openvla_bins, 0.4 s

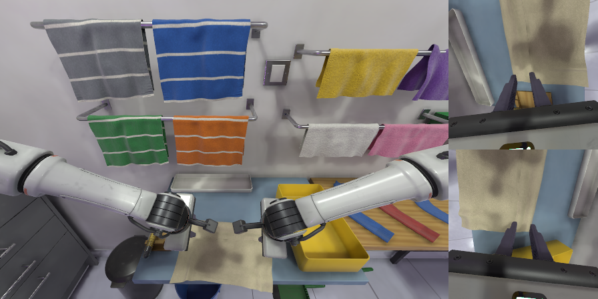R 122 264 536, 3 52 85, 7 -85 52, 30. L -104 255 549, 4 52 86, -7 86 -51, 30. Base. Head 0 32. Camera 579, 0 -85 -53

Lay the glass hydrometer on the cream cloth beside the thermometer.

128 127 127 122 128 128 60 128 127 127 123 128 128 60 128 128 128 128 128
